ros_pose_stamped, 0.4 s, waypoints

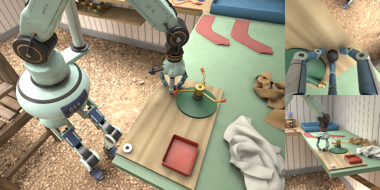R 400 266 850, 0 0 -100, -43 90 0, 45, tips 0 -31 146, 26 15 146, -26 15 146. Base. Camera 656 -232 1417, -44 51 -74, 80 60 -6
pose: {position: {x: 0.3998, y: 0.2655, z: 0.8501}, orientation: {x: -0.220, y: 0.976, z: -0.001, w: 0.001}}
gripper: {position: 0.0450}
thumb: {thumb_x: 0.0000, thumb_y: -0.0306, thumb_z: 0.1460}
index: {index_x: 0.0264, index_y: 0.0153, index_z: 0.1463}
middle: {middle_x: -0.0261, middle_y: 0.0154, middle_z: 0.1460}
base: {forward: 0.0000, left: 0.0000, turn_left: 0.000}

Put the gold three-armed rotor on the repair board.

pose: {position: {x: 0.4180, y: 0.2638, z: 0.9106}, orientation: {x: -0.194, y: 0.981, z: -0.001, w: 0.001}}
gripper: {position: 0.0452}
thumb: {thumb_x: 0.0000, thumb_y: -0.0301, thumb_z: 0.1461}
index: {index_x: 0.0262, index_y: 0.0152, index_z: 0.1464}
middle: {middle_x: -0.0268, middle_y: 0.0157, middle_z: 0.1461}
